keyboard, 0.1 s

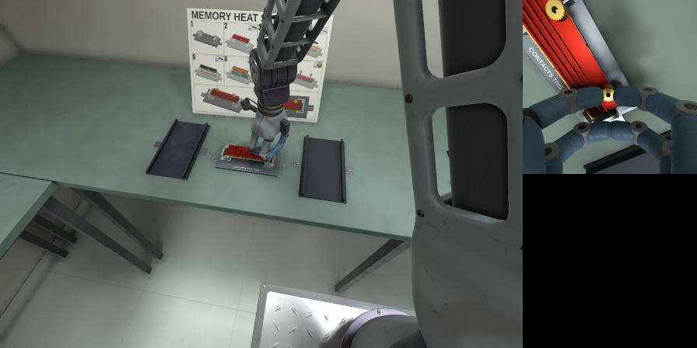R 20 508 444, -1 100 0, 62 0 78, 8, tips 19 -13 131, 18 11 132, -18 5 129, -18 -5 129. Camera 546, 0 81 59, 100 0 0

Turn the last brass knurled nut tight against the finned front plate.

> a1 s1 e6 x8
